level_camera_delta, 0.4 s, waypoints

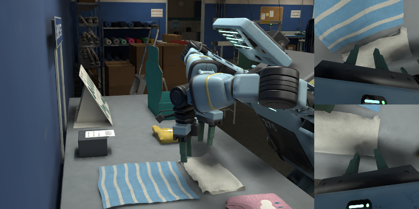R 179 429 1173, -5 100 -2, -56 -2 83, 40. L 99 438 1047, 6 100 0, 40 -3 92, 40. Base. Camera 515, 0 24 97, 100 0 0

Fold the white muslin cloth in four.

R539525443496524503500 L525521507497445496500 B500500500
